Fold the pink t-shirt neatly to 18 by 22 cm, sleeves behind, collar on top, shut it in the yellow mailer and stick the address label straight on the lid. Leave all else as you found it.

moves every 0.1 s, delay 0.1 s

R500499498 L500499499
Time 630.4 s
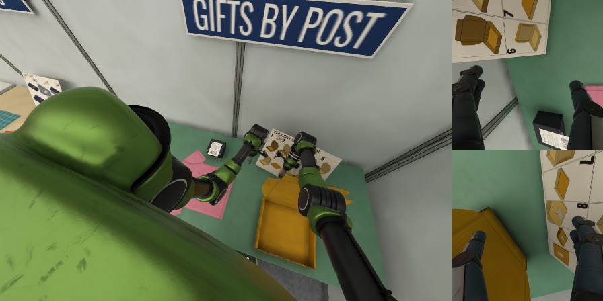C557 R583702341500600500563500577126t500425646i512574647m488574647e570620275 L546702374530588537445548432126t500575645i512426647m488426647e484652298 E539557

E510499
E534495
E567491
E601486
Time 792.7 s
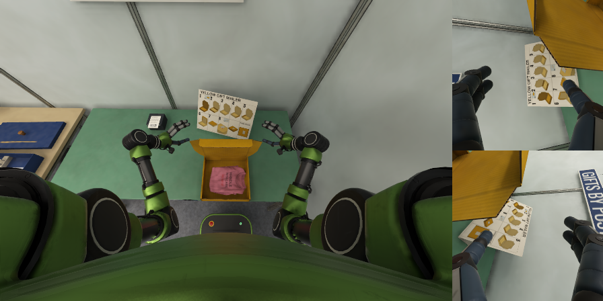C562 R550660356424521561484402513109t500436645i512562647m488563647e557656248 L448660358578521559483598487109t500564646i512438647m488438647e440656251 E500562

R497498487500511500500 L504498488501489500500
R496499488501510500500 L504499488501490500500
R496500490500509500500 L504500490500491499500
R496500492500507500500 L504500492500493499500
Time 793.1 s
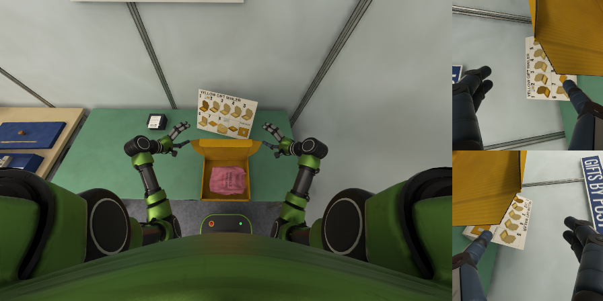C562 R549660353431521570485402515109t500436645i512562647m488563647e553656240 L449660355571521567485598486109t500564646i512438647m488438647e444656243 E500562

L503499495
hold
R499499498
hold
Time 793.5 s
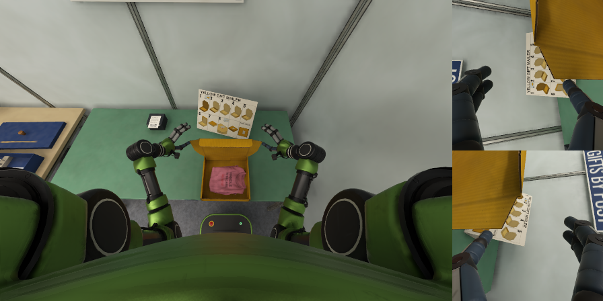C562 R548660351436521574486402516109t500436645i512562647m488563647e552656236 L450660353567520572486598485109t500564646i512438647m488438647e445656239 E500562

hold
hold
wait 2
R500500498 L501500498
R499500498
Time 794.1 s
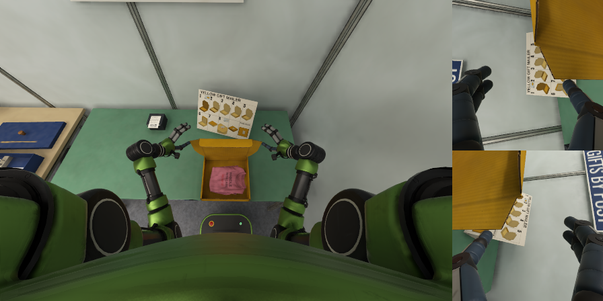C562 R548660351436521574486402516109t500436645i512562647m488563647e551656236 L450660353567520572486598485109t500564646i512438647m488438647e445656239 E500562

R498500498 L502500498
R497500498 L503499498
R496500498 L503499498
L504499498
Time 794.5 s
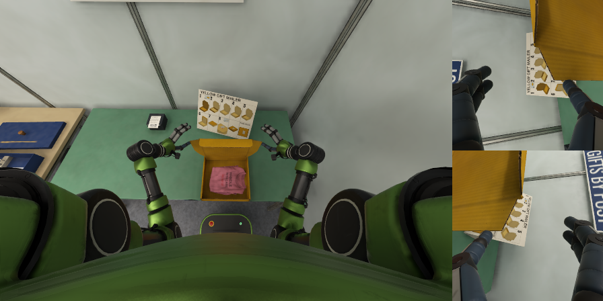C562 R548660351436521574486402516109t500436645i512562647m488563647e551656235 L451660353567520572486598485109t500564646i512438647m488438647e445656238 E500562

R497500497 L504500497t500499500
R497500496 L504500495500501500500
R497500494501499501500 L504501494
R497500492t500501501 L503501492
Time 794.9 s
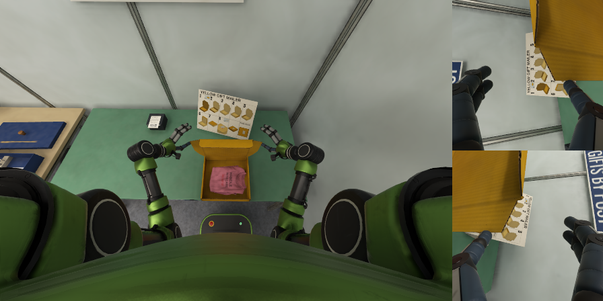C562 R547660350436522574485402516110t500435645i512562647m488563647e551656235 L451660352567521572485598485110t500565645i512438647m488438647e446656238 E500562

R497501491 L503501491t500498501
R496501491500499502500t500502501 L503501491500502498500t500498501
R496501492500498502500 L504501491
R496501492500497502500 L504502491500503498500t500497501
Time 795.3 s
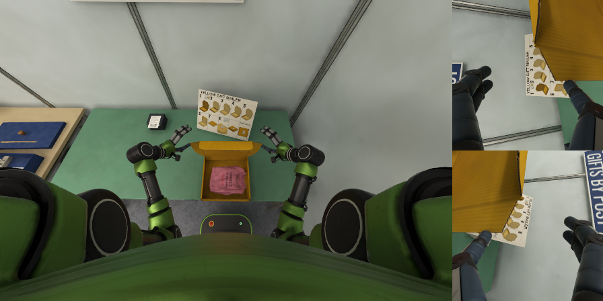C562 R547661348435521573485402515111t500435645i512562647m488563647e550656233 L451660350567522571484598485110t500565645i512438647m488438647e446656236 E500562

R495501492500497502500t500503501 L505502491500503498500
R495501492500496502500 L505502492499504498500t500496501
R494501492500496502500 L506502492499504498500
R496501492t500501500 L504501492500504498500
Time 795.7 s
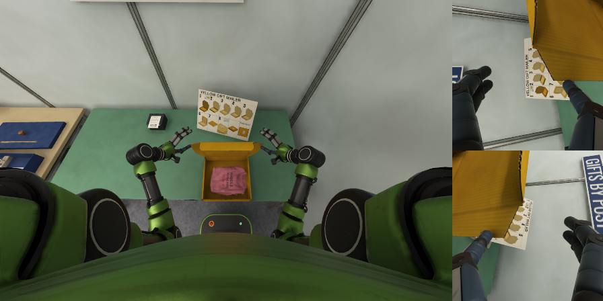C562 R546661346433521571485402515109t500437646i512562647m488563647e550655232 L452661348569522569484598486108t500563646i512438647m488438647e447656235 E500562

R498501492500497501500 L503501491
R498501492500497500500t500499500 L502500491500503499500
R499500494500497500500t500499500 Lt500501500
Lt500502499
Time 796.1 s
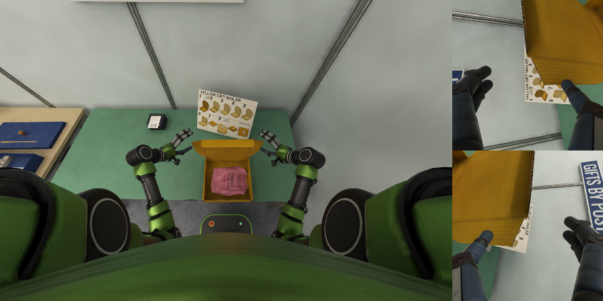C562 R545662343430521569485402514109t500437646i512562647m488563647e549655231 L453662345572521566485598486107t500562646i512438647m488438647e447656234 E500562

L500500498
hold
hold
hold
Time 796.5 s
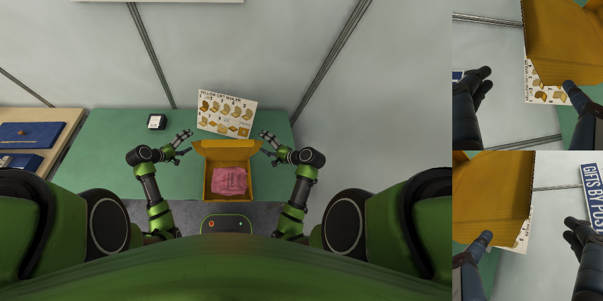C562 R545662343429521568485402514109t500436646i512562647m488563647e549655231 L453662345573521566485598486109t500564645i512438647m488438647e447656234 E500562

hold
L500499498
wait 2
B496500500
B483500500
R500499497 B467500500
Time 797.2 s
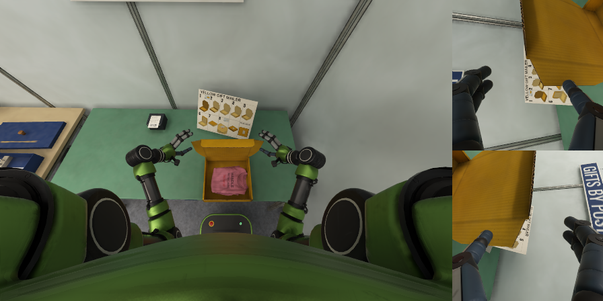C563 R545662343429521568485402514109t500436646i512562647m488563647e549655230 L453662344573521566485598486109t500564645i512438647m488438647e447656233 E500562

B457500500
B457500500
B465500500
B482500500
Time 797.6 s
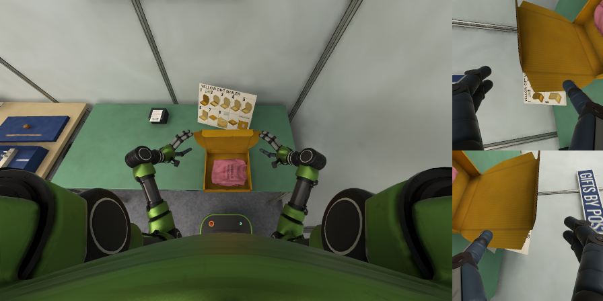C562 R545661343429520568485402513109t500436646i512562647m488563647e549655234 L453661345573520566485598487109t500564645i512438647m488438647e448656237 E500562

hold
hold
hold
hold
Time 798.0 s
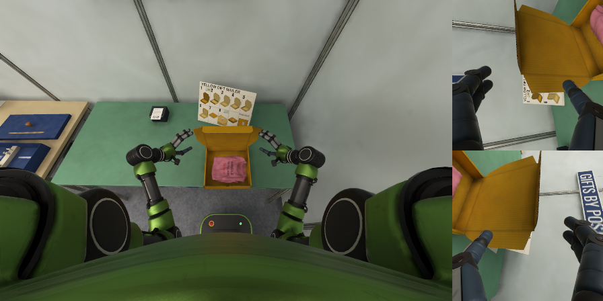C562 R545662344430521568485402514109t500436646i512562647m488563647e550655231 L453662345573521566485598486109t500564645i512438647m488438647e447656234 E500562

hold
hold
hold
hold
